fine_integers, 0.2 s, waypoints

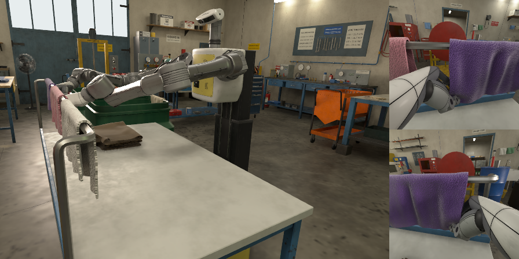R 823 -267 984, 12 61 -79, 99 -7 9, 0, tips 19 52 131, 25 61 135, 5 59 134, -11 55 131. L 812 -36 976, 17 -60 -78, -98 -15 -10, 0, tips 18 -47 133, 26 -61 135, 5 -55 135, -11 -53 131. Base. Camera 880 1209 1236, -49 -83 -26, -86 50 4
82272,-26733,98443,-19140,-18447,-7524,0,1912,5247,13114,2477,6124,13529,525,5869,13440,-1090,5476,13100,81236,-3557,97568,19981,-17755,7854,0,1807,-4685,13260,2552,-6079,13477,451,-5485,13516,-1150,-5285,13090,0,0,0

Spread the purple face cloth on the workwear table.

80441,-26774,99201,-19121,-18150,-7077,0,2209,7811,11686,2117,4035,12583,555,4941,12981,-1092,5470,13101,79510,-3512,98455,19973,-17474,7375,0,2210,-7776,11507,2203,-4283,12657,541,-4404,12894,-1150,-5247,13087,-2,-15,-2
